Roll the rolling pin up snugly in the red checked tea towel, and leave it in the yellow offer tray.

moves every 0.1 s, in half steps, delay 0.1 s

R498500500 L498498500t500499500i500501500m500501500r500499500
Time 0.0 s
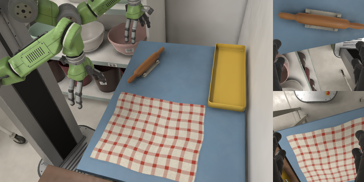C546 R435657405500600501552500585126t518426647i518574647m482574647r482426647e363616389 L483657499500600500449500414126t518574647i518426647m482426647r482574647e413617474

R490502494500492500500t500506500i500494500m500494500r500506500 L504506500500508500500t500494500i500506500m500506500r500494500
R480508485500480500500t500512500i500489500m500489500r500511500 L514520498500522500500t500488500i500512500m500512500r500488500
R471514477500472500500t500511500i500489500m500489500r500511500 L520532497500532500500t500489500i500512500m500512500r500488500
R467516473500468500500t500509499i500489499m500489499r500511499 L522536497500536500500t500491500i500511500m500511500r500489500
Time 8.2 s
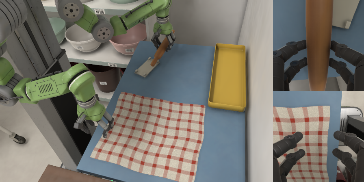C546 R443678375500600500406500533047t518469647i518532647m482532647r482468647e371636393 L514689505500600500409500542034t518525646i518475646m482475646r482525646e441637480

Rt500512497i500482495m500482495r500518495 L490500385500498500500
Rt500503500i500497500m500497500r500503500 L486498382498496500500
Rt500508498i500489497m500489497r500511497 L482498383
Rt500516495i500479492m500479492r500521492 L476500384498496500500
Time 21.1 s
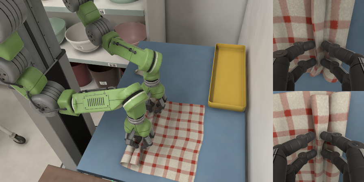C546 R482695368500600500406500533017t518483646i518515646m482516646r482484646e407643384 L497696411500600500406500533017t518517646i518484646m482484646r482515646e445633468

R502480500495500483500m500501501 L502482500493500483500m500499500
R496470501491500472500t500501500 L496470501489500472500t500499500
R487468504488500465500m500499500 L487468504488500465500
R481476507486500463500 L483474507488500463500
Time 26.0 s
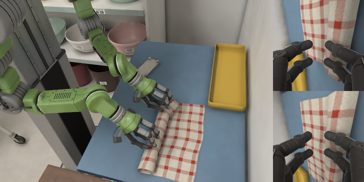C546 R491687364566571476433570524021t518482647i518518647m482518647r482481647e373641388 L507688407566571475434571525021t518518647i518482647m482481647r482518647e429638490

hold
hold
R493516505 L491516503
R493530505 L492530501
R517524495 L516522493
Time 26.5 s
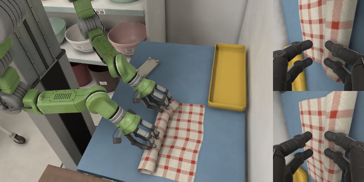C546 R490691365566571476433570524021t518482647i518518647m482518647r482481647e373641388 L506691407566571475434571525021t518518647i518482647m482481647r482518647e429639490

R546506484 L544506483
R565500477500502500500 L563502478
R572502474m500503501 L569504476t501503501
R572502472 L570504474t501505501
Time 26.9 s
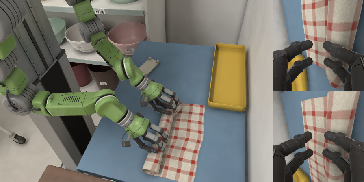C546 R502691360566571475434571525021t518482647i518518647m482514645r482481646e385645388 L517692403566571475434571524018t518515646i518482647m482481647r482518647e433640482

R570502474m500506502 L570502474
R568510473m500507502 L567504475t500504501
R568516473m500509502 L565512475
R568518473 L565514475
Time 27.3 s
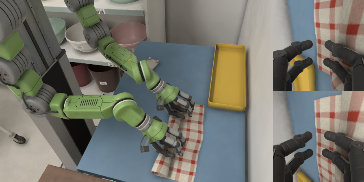C546 R517692355566571475434570525021t518482647i518518646m482515646r482481647e400647386 L532692397566571475433570525021t519518647i518482647m482481647r482518646e441640471

R568512473m500508501 L565512475
R559494478m500507501 L559494478
R541470485 L541472485
R496462501m500499500 L498462502
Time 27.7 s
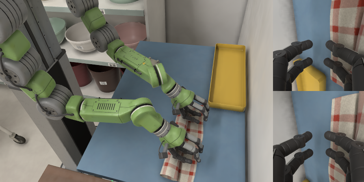C546 R530691350566571475433570525021t518482647i518518646m482523647r482481647e413646383 L544692393566571475433570525023t519520647i518482647m482481647r482518646e449638463

R446470521m500496499 L448468519t500498500
R411484535 L415482532
R404490538 L409490535
R424498527m500498500 L428498528
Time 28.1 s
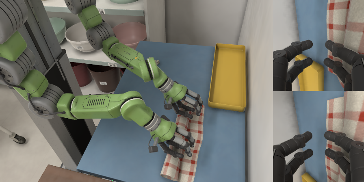C546 R515687355566571475434571525021t518482647i518518646m482519646r482481646e398646386 L530687398566571475434571525021t519518647i518482647m482481647r482518647e440639473

R452502518m500499500 L454502518
R480504509 L483502507
L496502501
hold
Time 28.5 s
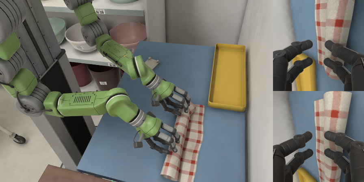C546 R509687358566571475434571525021t518482647i518518646m482518646r482481647e392645387 L524687400566571475434571524021t519518647i518482647m482481647r482518647e436639477

hold
hold
hold
R496498501 L496498501
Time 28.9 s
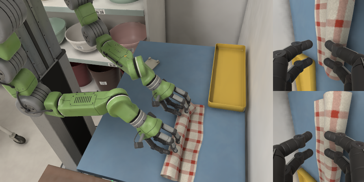C546 R509687358566571475434571525021t518482647i518518646m482518646r482481647e392645387 L524687400566571475434571525021t519518647i518482647m482481647r482518647e436639477

R496498501 L496498501
hold
hold
R502514498500498498500 L502514500
R509528497 L508528499
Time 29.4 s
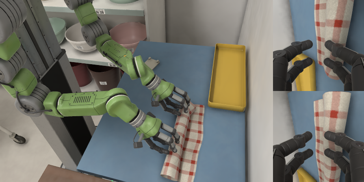C546 R508687358566571475434571525021t518482647i518518646m482518646r482481647e391645387 L524687400566571475434571525021t519518647i518482647m482481647r482518647e436639477

R526522490498498500500 L524524492
R545506486 L541508485
R556500479 L556504481502498500500
R563502477m500502501 L563504478t500504501
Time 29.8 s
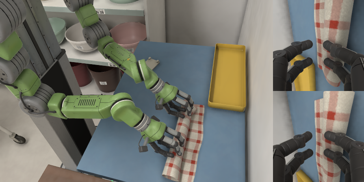C546 R515691356567570475434571524021t518482647i518518646m482515645r482481646e400646386 L530691398566571475434571524017t519515646i518482647m482481647r482518646e441640471

R565502475m500504502 L563504477500500500500t500505501
R565502477 L563502477t500506501
R563506477500500500500m500507502 L563504478t500505501
R563512477m500508502 L563508478t500504501
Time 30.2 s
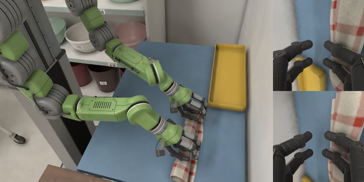C546 R529690351567570476434571524021t518482647i518518646m482514646r482481647e414646382 L544691393566571476434571524020t518518646i518482647m482481647r482517646e450638462

R563512477m500508502 L561510476r500502501
R559510478m500508502 L559506478
R552492479m500507502 L552488481
R537472484m500505501 L539472487t500501500
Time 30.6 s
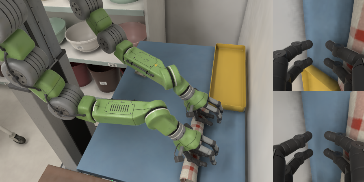C546 R542692346566571476434571524021t518482647i518518646m482519647r482481646e427643379 L557693388566571476433570525022t518520647i518482647m482481647r482519647e460635455

R493466503m500501500 L498466502t500499500r500499500
R446474521m500497499e449518513 L450474520t500498500
R417486532m500496499e423524521 L420486531t500498500
R415492532e424518519 L417492532
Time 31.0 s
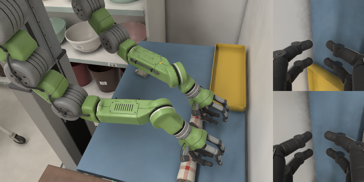C546 R539687347567571476434571524021t518482647i518518646m482521647r482481647e419645381 L554688389566571476433570525022t518520647i518482647m482481647r482518647e454637459

R435498525e440508516 L435498523
R459502515e460504509 L461502513
R483502507e481502505 L483502505
R495502503e494500501
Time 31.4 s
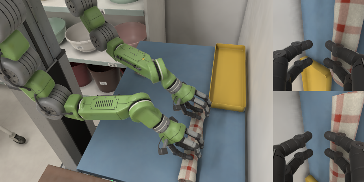C546 R526687351567570476434571524021t518482647i518518646m482519647r482481647e410646383 L542687394566571476434571524021t518519647i518482647m482481647r482518647e448638465

Re500500500
hold
R491496503t500497500i500503500m500502500r500498500 L494496501502500502500t500502500i500498500m500498500r500503500
R473496503503500507500t500492500i500508500m500508500r500492500 L488492488504500513500t500507500i500492500m500492500r500508500
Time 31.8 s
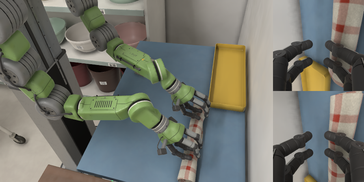C546 R526687351567570476434571524021t518482647i518518646m482519647r482481647e409646384 L542687394566571476433570525021t518519647i518482647m482481647r482518647e448638465

R450496506506500513500t500487500i500513500m500513500r500487500 L481488470508498524500t500513500i500487500m500487500r500514500
R432494506507500517500t500484500i500517500m500517500r500483500 L475486459511498530500t500516500i500483500m500483500r500517500
R420494506507500519500t500483500i500518500m500518500r500482500 L471488456512500535500t500518500i500482500m500482500r500518500
R416494506506500521500 L472492461512500535500
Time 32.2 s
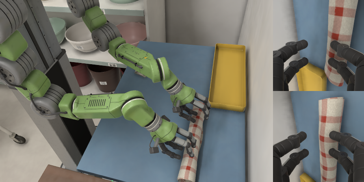C546 R515686353560577479427564526050t518467647i518532647m482533647r482467647e402646385 L537686387553582481422557528050t518533647i518468647m482467647r482532647e454633456

R415494508508500524500 L474494463512500535500
R415494508508500524500 L474498463512500535500
R419494508508500522500 L474500463511500532500
R432494506507500517500 L477500468509500528500i500499500
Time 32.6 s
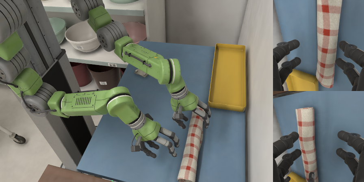C546 R498685354547587483419550529069t518458647i518542647m482542647r482458647e395644387 L532686379532594489411534532069t518543647i518458647m482458647r482542647e463624444

R450496506504500513500 L482498475508500524500
R473498503503500509500 L488498486505500515500
R489498502
hold
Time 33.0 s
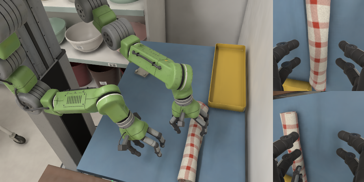C546 R489685355540590486415543531069t518458647i518542647m482543647r482458647e392644388 L528686375518598494408519533070t518543647i518458647m482458647r482542647e468619438

hold
hold
hold
R500500500
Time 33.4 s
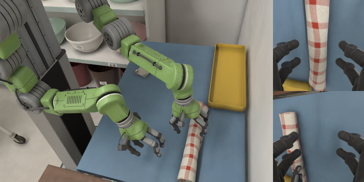C546 R489685355540591486415542531069t518458647i518542647m482543647r482458647e393644388 L528686375518598494408519533070t518543647i518458647m482458647r482542647e468619438

R502500500 L500498500
hold
L500498502
hold
hold
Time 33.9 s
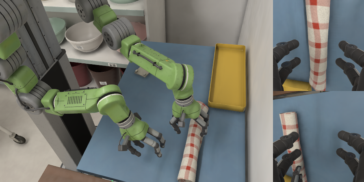C546 R489685355540591486415542531069t518458647i518542647m482543647r482458647e393644388 L528686375518598494408519533070t518543647i518458647m482458647r482542647e468619438

L504514503t500498500i500503500m500503500r500497500
L508532503500498500500t500494499i500509499m500509499r500491499
L509544506t500498500i500503500m500503500r500498500
L510548504t500501500i500498500m500498500r500503500
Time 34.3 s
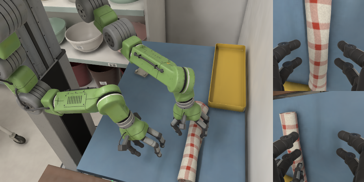C546 R489685355540591486415542531069t518458647i518542647m482543647r482458647e393644388 L530691375518598494407519532060t518539647i518463646m482463646r482537647e469620437

L508546501498500500500r500505500
L506540501t500497500i500504500m500503500r500496500
L504532501t500495500i500505500r500495500
L502526500
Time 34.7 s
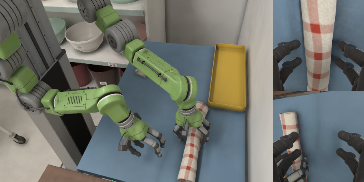C546 R489685355540591486415542531069t518458647i518542647m482543647r482458647e393644388 L531701375518598494407519532060t518539647i518463647m482462646r482537647e471621436

L502514500t500495500i500505500m500505500r500495500
L500506502t500495500i500505500m500505500r500495500
Lt500495500i500505500m500505500r500495500
R500500502 L500506502t500495500i500505500m500505500r500495500
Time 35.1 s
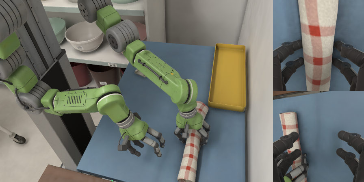C546 R489685355540591486415542531069t518458647i518542647m482543647r482458647e393644388 L532702374518598493407519532050t518534647i518468647m482468647r482533647e472620435

Lt500495500i500505500m500505500r500495500
L499506504t500495500i500505500m500505500r500495500
Lt500495500i500506500m500505500r500495500
Lt500495500m500505500r500495500
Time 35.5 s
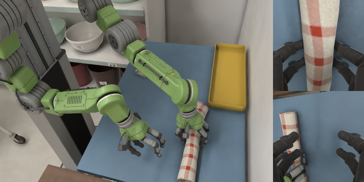C546 R489685355540591486415542531069t518458647i518542647m482543647r482458647e393644388 L532702374518598493407519532042t518529647i518471647m482472647r482530647e472620435

Lt500494500i500506500m500505500r500495500
L497502504i500502499m500506500r500494500
L497490504t500497500
L497474504t500499499m500502499r500494500
L500452502i500502499r500493499
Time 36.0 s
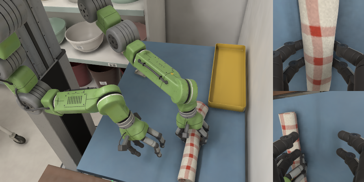C546 R489685355540591486415542531069t518458647i518542647m482543647r482458647e393644388 L532700375518598494407519532042t518528648i518470647m482471648r482529648e471620436

L498436502t500494499i500506499m500508498r500493498
L498428502t500487497i500516496m500518495r500484495e497490506
L498432502t500481494i500525492m500527491r500475491e500492502
L500446502t500480492i500528490m500530489r500472489
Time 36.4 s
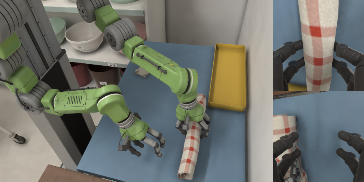C546 R489685355540591486415542531069t518458647i518542647m482543647r482458647e393644388 L532687375518598493407520532040t518526647i518470647m482471647r482527647e470619437

L500462502t500480493r500473490
L500480502
hold
hold
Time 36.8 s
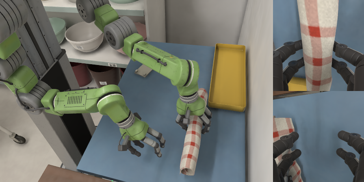C546 R489685355540591486415542531069t518458647i518542647m482543647r482458647e393644388 L532682374518598493407519532039t518525646i518470647m482471647r482526646e470618437

hold
hold
hold
hold
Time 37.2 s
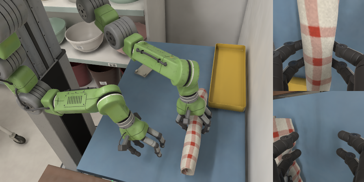C546 R489685355540591486415542531069t518458647i518542647m482543647r482458647e393644388 L532683375518598494407519532039t518525646i518470647m482471647r482526646e470618437

hold
hold
hold
hold
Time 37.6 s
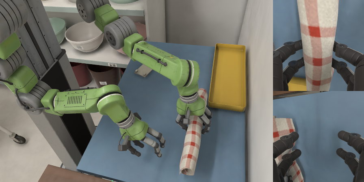C546 R489685355540591486415542531069t518458647i518542647m482543647r482458647e393644388 L532683374518598494407519532039t518525646i518470647m482471647r482526646e470618437

L512496522
L527496543499500496500
L545498569497500493500
L556498585497498491500
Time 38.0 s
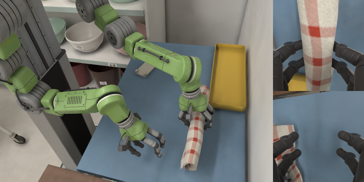C546 R489685355540591486415542531069t518458647i518542647m482543647r482458647e393644388 L537682382520598493408522532039t518525646i518470647m482471647r482526646e470620442

L565498595497498491500
L565496595497500491500
L565498595497500491500
L565496595498500489500
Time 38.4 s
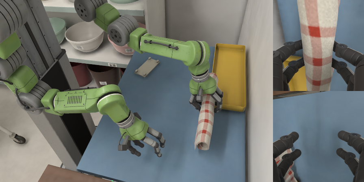C546 R489685355540591486415542531069t518458647i518542647m482543647r482458647e393644388 L551683402526596491409527531039t518525646i518470647m482471647r482526646e472623452

L565496595498498489500
L565498595498498489500
L565498595498500489500
L567496595498500489500
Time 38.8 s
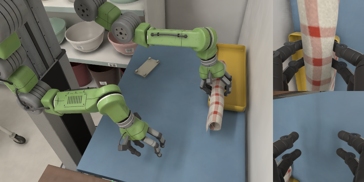C546 R489685355540591486415542531069t518458647i518542647m482543647r482458647e393644388 L566683421532594489411534530039t518525646i518470647m482471647r482526646e475625460

L565496595498498489500
L563498594497498491500
L563498594497500491500
L563496592496500489500
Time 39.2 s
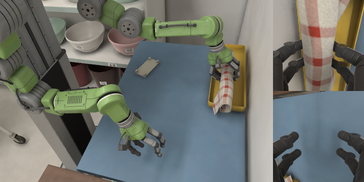C546 R489685355540591486415542531069t518458647i518542647m482543647r482458647e393644388 L580682441538592487413540529039t518525646i518470647m482471647r482526646e481624467

L560496588498500489500
L555496581497498491500
L542496562499498494500
L527496541499500494500
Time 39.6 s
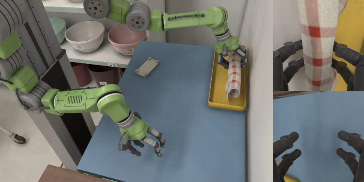C546 R489685355540591486415542531069t518458647i518542647m482543647r482458647e393644388 L592683457543589485415545527039t519525646i518470647m482471647r482526646e488622474

L511496518
hold
L496496499
hold
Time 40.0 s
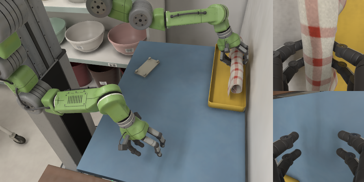C546 R489685355540591486415542531069t518458647i518542647m482543647r482458647e393644388 L594682460544588485416547528039t519525646i518470647m482471647r482526646e489622475

hold
hold
hold
L496496497
hold
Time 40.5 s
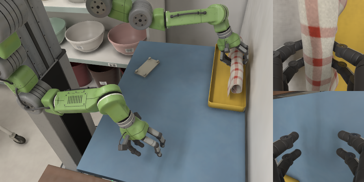C546 R489685355540591486415542531069t518458647i518542647m482543647r482458647e393644388 L594683460544588485416547528039t519525646i518470647m482471647r482526646e489622475

hold
hold
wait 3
L498520500
L496542499
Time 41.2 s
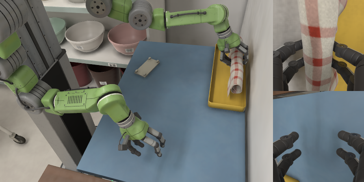C546 R489685355540591486415542531069t518458647i518542647m482543647r482458647e393644388 L594683460545588485416547528039t519525646i518470647m482471647r482526646e489622474

L494556501501500504500
L491552503503500507500
L485544503505500515500
L479534504508500524500
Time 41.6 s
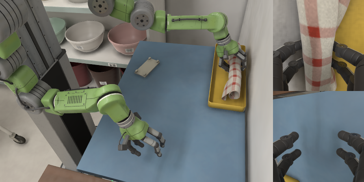C546 R489685355540591486415542531069t518458647i518542647m482543647r482458647e393644388 L592695460541590486414543528039t519525646i518470647m482471647r482526646e492621474

L479524506510500526500
L479524506508500522500
L487512504504498513500
L492502501
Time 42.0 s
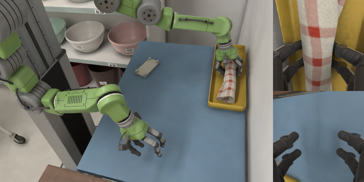C546 R489685355540591486415542531069t518458647i518542647m482543647r482458647e393644388 L588701461525596491409527530039t518525646i518470647m482471647r482526646e500615473

hold
L496498499
hold
hold
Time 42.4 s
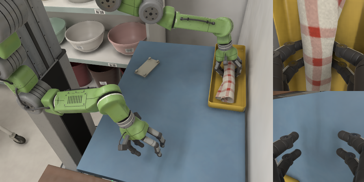C546 R489685355540591486415542531069t518458647i518542647m482543647r482458647e393644388 L588701461525597492408526530039t518525646i518470647m482471647r482526646e500615473

Lt500482494i500527491m500529490r500475491
Lt500489497i500520495m500521494r500483495
Lt500503499i500504498m500504498r500499499
Lt500512500i500493499m500492499r500510500
Lt500513500i500491499m500490499r500512500
Lt500513500i500490500m500489500r500513500
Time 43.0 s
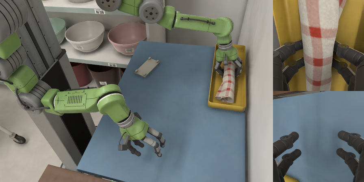C546 R489685355540591486415542531069t518458647i518542647m482543647r482458647e393644388 L588701461525597492408526530046t518530646i518468646m482469646r482530646e500614473

Lt500510500i500495500m500495500r500511500
Lt500508501i500499501
Lr500506501
Lt500502501i500502500m500502500r500501501
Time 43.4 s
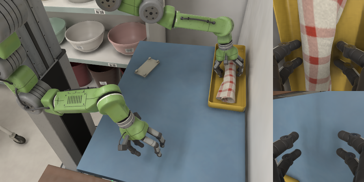C546 R489685355540591486415542531069t518458647i518542647m482543647r482458647e393644388 L589700461525597492408526530063t518540646i518461646m482461646r482540646e500614473

L494504501t500495500i500508499m500508500r500491500
Lt500489499i500515498m500516498r500483498
L496502501t500486498i500518497m500519497r500479497
Lt500503501i500494501m500494501r500505501
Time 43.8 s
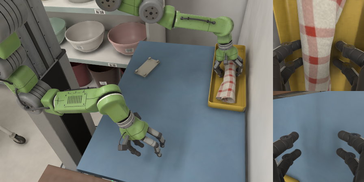C546 R489685355540591486415542531069t518458647i518542647m482543647r482458647e393644388 L588701461524597492408526530047t518533646i518470646m482471646r482530645e500614473

L498492500t500508501i500488501m500488501r500510501
L496474501t500509501i500487501m500487501r500511501
L494456501i500494500m500494500r500505500
L494438501t500501500i500499500m500499500r500501500e484504501
